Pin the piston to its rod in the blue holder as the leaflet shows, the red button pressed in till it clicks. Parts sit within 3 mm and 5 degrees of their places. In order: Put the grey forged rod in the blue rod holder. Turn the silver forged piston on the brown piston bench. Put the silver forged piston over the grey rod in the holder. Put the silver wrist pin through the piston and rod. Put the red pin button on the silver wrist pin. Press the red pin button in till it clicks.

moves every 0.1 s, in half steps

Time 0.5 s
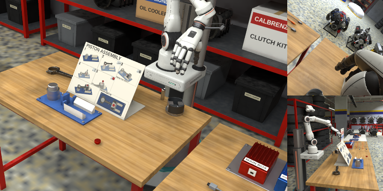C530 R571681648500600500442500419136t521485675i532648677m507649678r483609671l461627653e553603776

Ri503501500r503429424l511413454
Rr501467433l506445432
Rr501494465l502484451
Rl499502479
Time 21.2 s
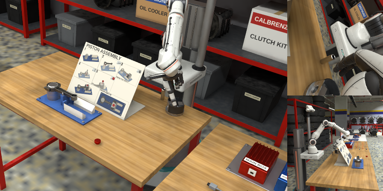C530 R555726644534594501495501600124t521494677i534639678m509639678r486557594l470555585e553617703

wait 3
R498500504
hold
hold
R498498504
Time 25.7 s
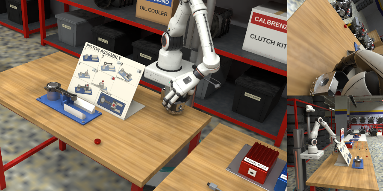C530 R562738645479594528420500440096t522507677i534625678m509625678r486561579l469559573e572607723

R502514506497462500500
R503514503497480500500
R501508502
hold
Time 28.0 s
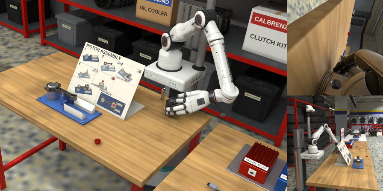C530 R563742645438547563428500430120t521495677i534637678m509637678r486556593l469555584e592632694

Rt500502500i500498500m500498500
R498502501t500505500i500495500m500496500
R500506503
Rt500504500i500495500m500496500
R501500502498500501500t500504500i500495500m500495500
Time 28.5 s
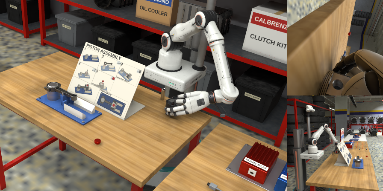C530 R563743645438547563428500430110t521501677i534632678m509633678r486557594l469555584e592633694

Rt500504500i500495500
R498498501t500504500i500495500m500495500
Rt500504500i500495500m500495500
Rt500504500i500501500m500495500
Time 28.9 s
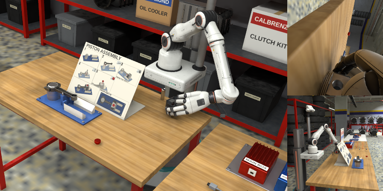C530 R563743645438547563428500430100t521505677i534627678m509627678r486557594l469555584e592633694

Rt500501500i499499500m500500499
Rt500511500i499494500m500495499r500500498l501501498
Rt501522500i499488500m500490499r500500496l501501496
Rt501530499i499485500m500485499r500500496
Rr500500496l501501496
R500488500t501531498i499483500m500484498r500500496l501501497
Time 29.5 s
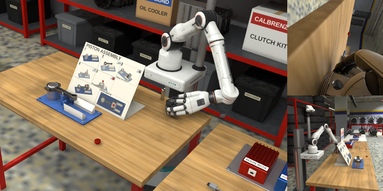C530 R563743645438547563428500430097t521507677i534626678m509626678r486557590l470556580e592633694

R500472500r500500496l501501497
R499440496495500494500r499501496l500501497
R498408491488498489500r499501496l500501497
R489384478479496481500
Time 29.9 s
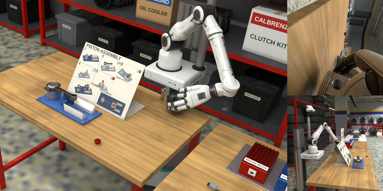C530 R563732643440552561429500430097t523507677i534625678m510626678r486557585l470558576e588625700

R479380465474496475500t498531498r500501496l500501497
R463386455470498470500
R448394449469496469500
R428406448469496469500i499484500r500502498l500501499
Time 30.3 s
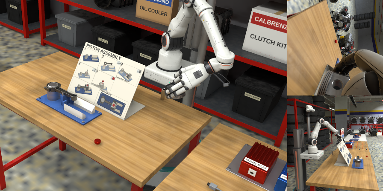C530 R556709633453575545431500428097t522507677i534625678m509626678r486558581l469559573e574609718

R414416449467496470500
R403430455467496470500
R396438459470496470500r499502499
R388446465472496472500
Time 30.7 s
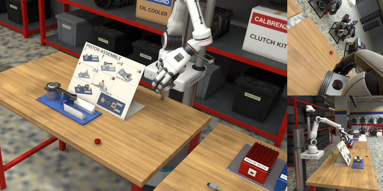C530 R536695621472592526433501426097t521507677i534625678m510626678r486560580l469560573e563603732

R382454470470496473500
R374462479470496473500
R374470485471496474500
R374476492474498478500
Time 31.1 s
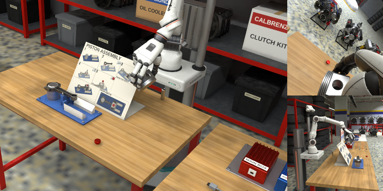C530 R511688615493599507436501423097t521507677i534625678m509626678r486561579l469560572e556602738

R378484499477498478500
R376492504477498478500
R376498506476498481500t502531498
R375508512479500481500
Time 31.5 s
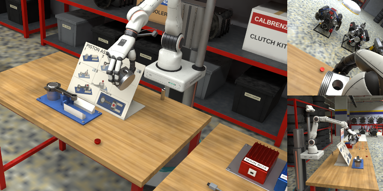C530 R485687614510599492438500422097t520507677i534625678m509626678r486561579l469560572e549603736

R372518517481500480500
R373532522481498480500
R375546525479498481500
R387562526482500481500
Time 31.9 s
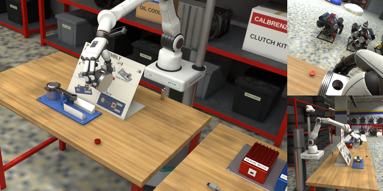C530 R459693618525595480440499420097t520507677i534625678m509626678r486561579l469560572e532609729

R399578526484500484500t504531498
R421592521487500487500
R444600517490502490500
R468590511495502494500
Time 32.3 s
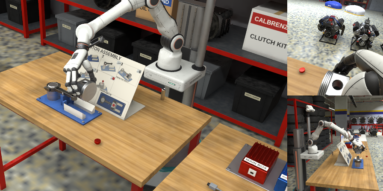C530 R441713622535590472440499420097t521507677i534625678m509626678r486561579l469560572e515619723

R487568506
R498544501497502500500
R501528502
R501512502
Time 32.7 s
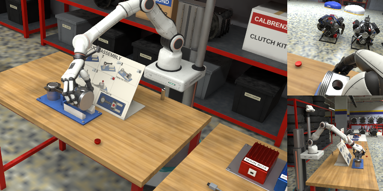C530 R439724622536589471440498420097t521507677i534625678m509626678r486561579l469560572e510624721

hold
hold
R501496502
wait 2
R503496500
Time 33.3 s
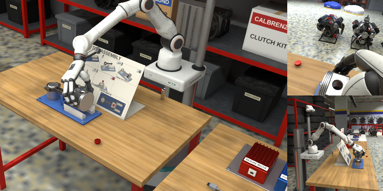C530 R439725622536589471439498420097t521507677i534625678m509626678r486561579l469560572e510624721

hold
hold
R501494502
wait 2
R500500503500498497500
R499508506499498496500
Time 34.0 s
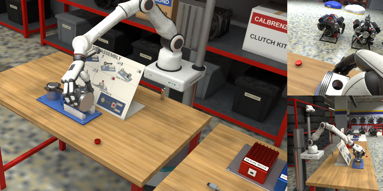C530 R439726622537588471440499420097t521507677i534625678m509626678r486561579l469560572e509624721

R496512508
R493510511497500497500
R483504517
R472500523
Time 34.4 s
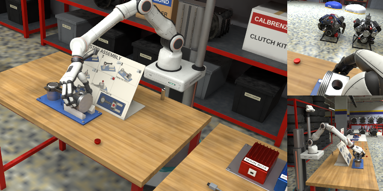C530 R436729625539587471440499420097t522507677i534625678m509625678r486561579l469560572e506626721

R466496528
R464496529
R468496527
R472496523
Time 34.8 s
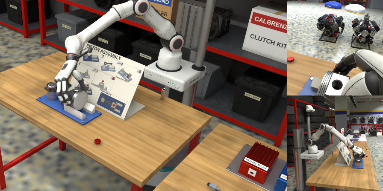C530 R429729630539587470440499420097t522507677i534625678m509625678r486561579l469560572e503629723

R480496517t503531498m498485499
R491496508
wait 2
R500498503t501522499i499489500m500490499
Rt500506500i500497500m500497500
R500496503t500499500i500501500m500501500
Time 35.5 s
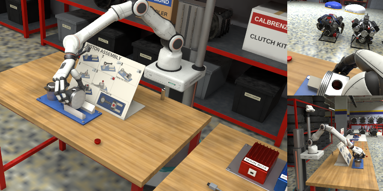C530 R427729632539587470440499420098t522506677i534625678m509625678r486561579l469560572e501630724

R500492503t500499500i500502500
R500478503t500499500i500502500m500502500
R501464502t500499500i500502500m500502500
R503454500t500494500i500506500m500507500r500499502l500499502
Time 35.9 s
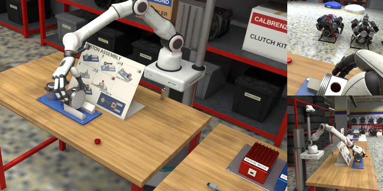C530 R426725632538587470440499420102t522504677i534628678m509628678r486561579l469560572e502629724

R503454500t500489500i500511500m500512500r500498506l501497504
R501470502t499491500m500510500r501495507l501497508
Rr500498508l501498504
R504498502l500500502
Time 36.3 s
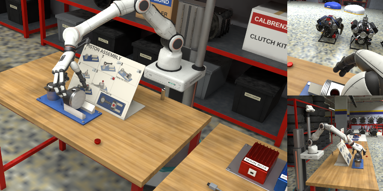C530 R426718632538587470440499420124t522493677i534638678m509639678r486557587l469557579e504627725

Rr500501505l500500502
R503494500t500502500i500497500m500498500r500500505l501499506
R501484502t500508500i500492500m500492500
R504466502t500511500i500488500m500488500l501499503
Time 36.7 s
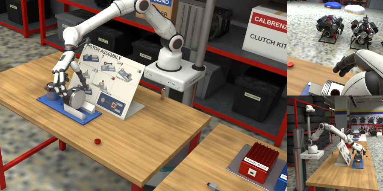C530 R427717632539587470440499420118t522496677i534635678m509636678r486557593l470556584e504626725

R509432505501502502500t500511500i500489500m500488500
R519404508503504503500t500511500i500488500m500488500
R536388512503508503500t500511500i500488500m500488500
R550388516505514503500t500510500i500488500m500488500
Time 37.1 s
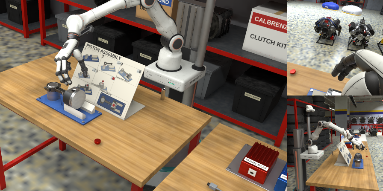C530 R430699633536588470437499422087t521511677i534619678m509620678r486557594l470555585e513618729

R565392522507518505500t500510500i500488500m500488500
R577402527508520506500t500509500i500488500m500488500
R585420531509522505500t500510500i500488500m500488500
R591432532509524505500t500510500i500494500m500489500
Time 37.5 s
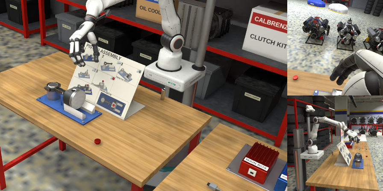C530 R445678639527591468425499434060t522522677i534604678m509605678r486557594l470555585e536604740

R599442532512526505500t500510500i500494500m500494500
R607448536512528505500t500500499i500498500m500499500
R611460538514530504500t500507498i499493499m500495498r500500498l500500498
R609472538514530504500t500503500i500499500m500499500r499500500l501500500
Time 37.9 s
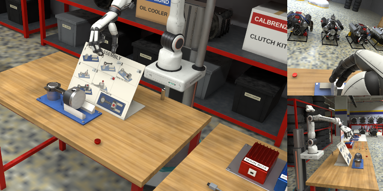C530 R467667646516594469412500453048t522529676i534598678m509599678r486557594l470555584e561600755

R607482536517530504500r500500501l500500501
R610492536518530503500t500502501r500500501
R610500536517530502500t500506499i499497499m500497499r500500498l500500499
R611510538516532500500t500501500i500501500m500501500r500500499l501500500
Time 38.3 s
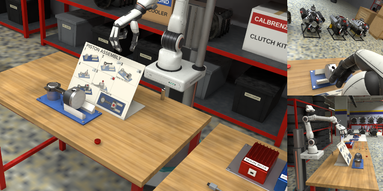C530 R491664655505597476403499476041t522535676i534597678m509597678r486557594l469555585e571602773

R611520538517532499500i500501500
R613530537519532498500r500500501
R609542535517530496500
R605552533516530494500
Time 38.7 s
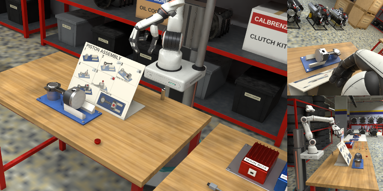C530 R515670663499599484400499501042t522535677i534598678m509598678r486557594l470555585e564604781

R599564532518528493500
R592576530518526493500
R583588528515524493500
R573596526512522493500
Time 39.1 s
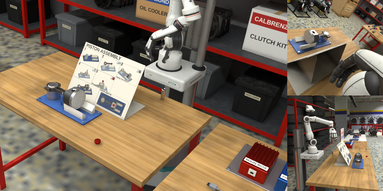C530 R535686670498600493403499522042t522535677i534598678m509599678r486557594l470555585e558602773

R560606523511518494500
R548612517508514494500
R534612513506510495500
R522606511503506495500
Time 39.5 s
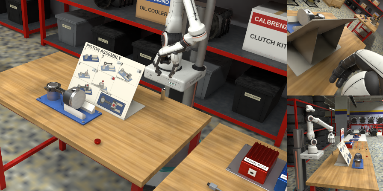C530 R546710674499600498406499534042t522535677i534598678m509599678r486557594l470555585e559600760

R512586508
R504556505502502496500
R500528503
hold
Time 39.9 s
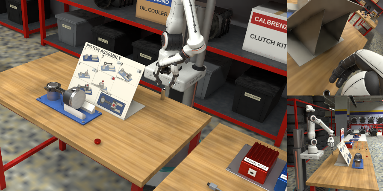C530 R548723675501600500406501535042t522535677i534598678m509599678r486557594l470555585e561600751

R500502503
hold
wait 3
R497500500
hold
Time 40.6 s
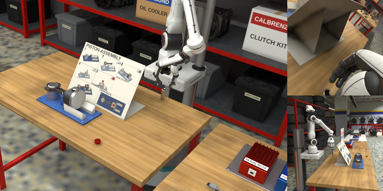C530 R548724675501600500406501535042t522535677i534598678m509599678r486557594l470555585e561600751

hold
R498498501
hold
R498502501t500503500i500498500m500497500
R497514500498500501500t500505500i500495500m500495500
R497526500500500503500t500505500m500495500
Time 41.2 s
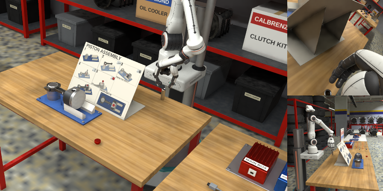C530 R547725675501600499406501535038t522537677i534596678m509596678r486557594l470555585e561600750

R498532501t500505500i500495500m500495500
R498532501t500504500i500495500m500495500
R498524501t500504500i500495500m500495500
R498514501t500504500i500495500m500495500
